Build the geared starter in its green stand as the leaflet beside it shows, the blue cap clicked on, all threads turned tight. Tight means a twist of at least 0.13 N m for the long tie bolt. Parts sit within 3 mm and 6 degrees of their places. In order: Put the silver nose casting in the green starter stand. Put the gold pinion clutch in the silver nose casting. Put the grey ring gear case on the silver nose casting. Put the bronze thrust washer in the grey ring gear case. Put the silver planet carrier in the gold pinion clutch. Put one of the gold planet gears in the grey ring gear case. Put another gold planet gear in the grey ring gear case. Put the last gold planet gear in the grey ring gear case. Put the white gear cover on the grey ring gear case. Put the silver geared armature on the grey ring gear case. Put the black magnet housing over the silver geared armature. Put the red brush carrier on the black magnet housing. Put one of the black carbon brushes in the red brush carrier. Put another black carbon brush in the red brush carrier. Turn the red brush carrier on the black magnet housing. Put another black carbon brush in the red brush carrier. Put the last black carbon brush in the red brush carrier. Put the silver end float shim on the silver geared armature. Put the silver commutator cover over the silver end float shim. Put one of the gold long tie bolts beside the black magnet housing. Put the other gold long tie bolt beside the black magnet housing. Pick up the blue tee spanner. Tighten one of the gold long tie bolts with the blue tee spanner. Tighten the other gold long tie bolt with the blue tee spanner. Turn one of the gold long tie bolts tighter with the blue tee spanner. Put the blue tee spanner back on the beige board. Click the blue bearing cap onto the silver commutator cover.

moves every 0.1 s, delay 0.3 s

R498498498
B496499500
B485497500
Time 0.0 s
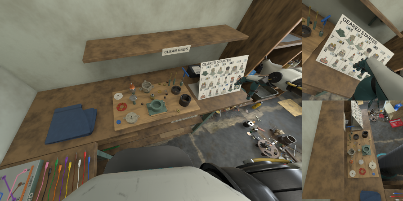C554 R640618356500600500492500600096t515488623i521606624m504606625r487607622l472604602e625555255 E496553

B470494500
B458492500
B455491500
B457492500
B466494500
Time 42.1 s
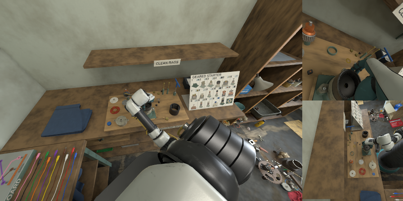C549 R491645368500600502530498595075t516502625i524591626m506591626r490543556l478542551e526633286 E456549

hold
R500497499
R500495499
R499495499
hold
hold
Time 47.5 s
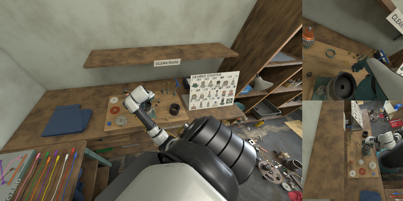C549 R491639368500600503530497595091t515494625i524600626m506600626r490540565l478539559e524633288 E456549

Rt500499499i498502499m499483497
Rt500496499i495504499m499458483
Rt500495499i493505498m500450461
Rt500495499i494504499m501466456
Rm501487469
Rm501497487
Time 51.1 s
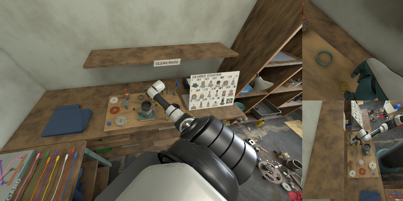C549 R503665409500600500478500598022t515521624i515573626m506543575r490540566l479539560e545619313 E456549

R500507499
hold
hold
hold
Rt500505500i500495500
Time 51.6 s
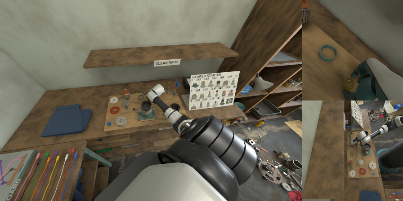C549 R503673408500600500478500598022t515521624i515573625m506543575r490540566l479539560e543621311 E456549

hold
Rt500505500i500494500
Rt500504500i500494500
Rt500504500i500494500
Rt500504500i500494500
Rt500504500i500493500
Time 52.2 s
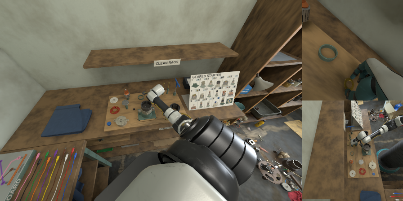C549 R503673409500600500478500598014t515527624i515567626m506543575r490540566l479539560e543621311 E456549

Rt500504500i501493500
Rt500504500i501493499
Rt500502499i501495498
Rt500506498i501491497m500500498r500500498l500500498
Rt500508498i501491497m500500497r500500497
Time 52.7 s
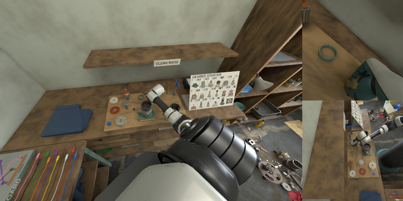C549 R503673409500600500478500598006t515531625i516560626m506543575r490540566l479539560e543621312 E456549

R498491496m500500497l501500497
R496476490500501500500t500506498i501494498m500500497r500500497
R494461483t501505498m500500497r500500497l501500497
R493453476m500500497
R491451471m500500497r499501498l500501499
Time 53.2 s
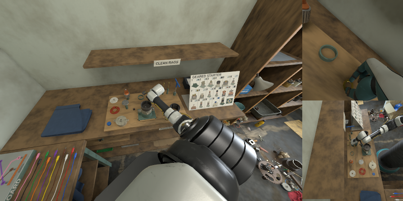C549 R503671408500600500478500598007t515530625i516559626m506544572r490540564l479539557e543621311 E456549

R490451469t500507499l500501499
R488454466i501494498
R487458462t500508498i501493498m500500499r500501499l500501499
R485467456t500509498i501492498m500500498r500501498l500501498
R484479451
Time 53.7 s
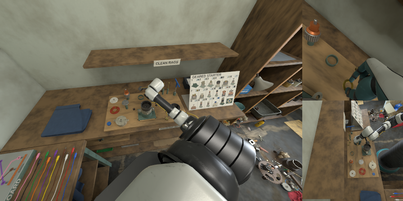C549 R499649395500600501479499598007t515529625i516559626m506544568r490541560l479540555e552620309 E456549

R484494451m500500498r500501498
R485507457
R489511470
R494507485t500507498i501493497
Rt501506498i501495498m500500501r500500501
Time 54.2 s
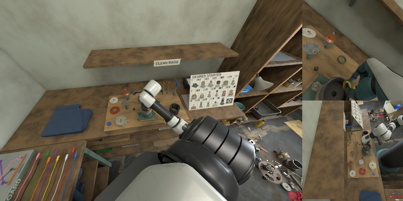C549 R492638373500600501479499598007t515529625i516559626m506544565r490542558l478541553e551625301 E456549

Rr500499502l500499501
Rm500500502
R499499499t500506499l501499502
hold
hold
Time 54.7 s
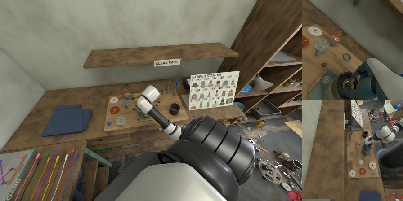C549 R491641368500600500479500598007t515529624i516559626m506544566r490542559l478541553e545630293 E456549

R498500499
hold
hold
hold
R500499500500500501500
R501499501499500502500
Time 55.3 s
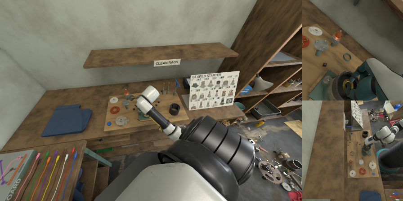C549 R490642368500600500479500598007t515529625i516559626m507544567r490541560l479540555e545630292 E456549

R502499502499500502500
R501500503499500502500
R500506502
R499511500
R499513499
R499510499501500500500
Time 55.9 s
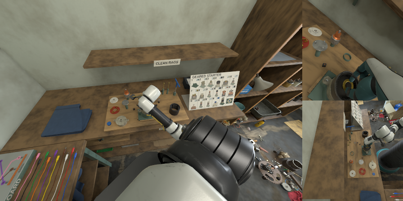C549 R491642369497600499479501598007t515529625i516559626m507544567r490541560l479540555e549628294 E456549

R499506499
hold
hold
hold
hold
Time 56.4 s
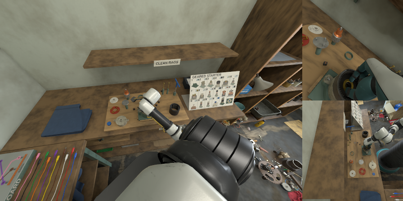C549 R491648369497600499479500598007t515529625i516559626m507544567r490541560l479540555e549629292 E456549

hold
R500498500
hold
R499498500
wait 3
R500499500499500501500
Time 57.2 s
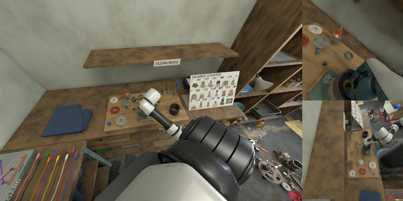C549 R491648369497600499479500598007t515529625i516559626m507544567r490541560l479540555e550629292 E456549

R500500500498500501500
R500501500
R499501499
R499500499
hold
hold
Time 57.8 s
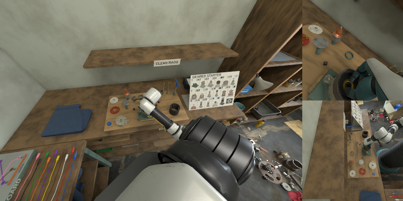C549 R491648369496600497479502598007t515529625i516559626m507544567r490541560l479540555e551628293 E456549

Rt500505499i500495499m500500501r500500501
Rt500503499i500500499m500500502r500500502l500500502
Rt500500499i500504500r500500503l500500503
Rt500499500i500505500m500500502r500501503l500500503
Ri499506500m500500502r500500502
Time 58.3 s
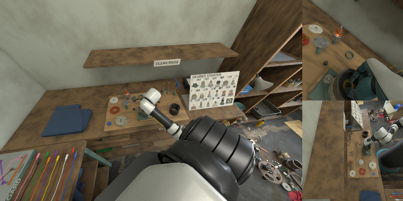C549 R491648369496600497479502598007t515530625i516559626m507544568r490541560l479540555e551628293 E456549

Ri499506500m500500502r500500502l500500502
R499496500i498507501m500500502
R499489501i498508501m500500502r500499501
R499482501m500500502r500499501l501499501
R499480500i499504501
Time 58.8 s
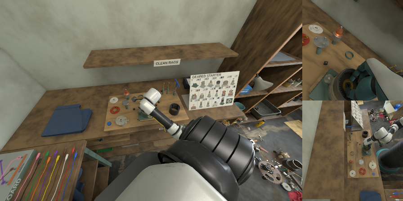C549 R491648369496600497479502598009t515529624i516561624m507544571r490542564l478540559e551628293 E456549

R499484499i500499500m500499501
R499491499i500497500
hold
Ri500498500
hold
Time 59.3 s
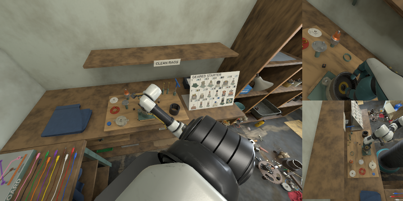C549 R491641369496600497479502598012t515529625i515568626m507544574r490541566l479539560e551627296 E456549

hold
Rt500496501i500505501m499500505
Rt500484502i500518502m498505523
Rt500470501i505531501m497529544
Rt500466498i505530498m500552543
Rt500475496i507521496m501551525
Rm502536506
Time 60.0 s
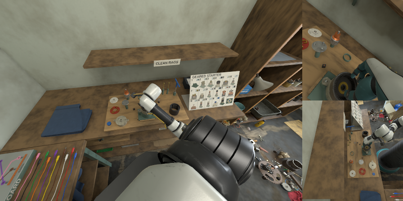C549 R491641370496600497479502598028t515518626i515578628m505544590r490541566l479539560e551627297 E456549

Rm501517500
hold
hold
hold
R477495506t500510502i501495501m500494500
